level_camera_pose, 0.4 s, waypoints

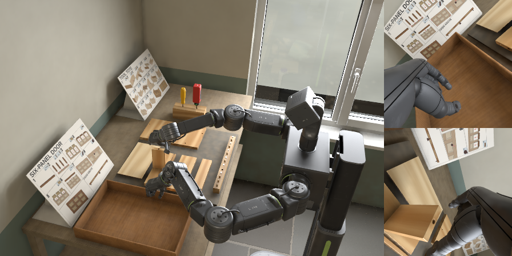R -142 1140 1439, 16 85 50, -96 1 29, 55, tips 12 -7 104, 13 83 106, 5 37 62, -8 34 56, -18 33 50. L -136 1172 1141, 0 100 -1, 96 -1 -28, 14, tips 13 -21 104, 13 -58 106, 5 -36 63, -9 -34 56, -18 -33 50. Base. Camera 2134, 1 58 81, 100 -2 0
R464785610516585550404501529055t500500500i500500500m500500500r500500500l500500500 L466793535500600499596499472014t500500500i500500500m500500500r500500500l500500500 B500500500

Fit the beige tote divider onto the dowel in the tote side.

R465782610515587547404502528038t500514500i500490499l500500499 L466793535500600499596499472013r500500499
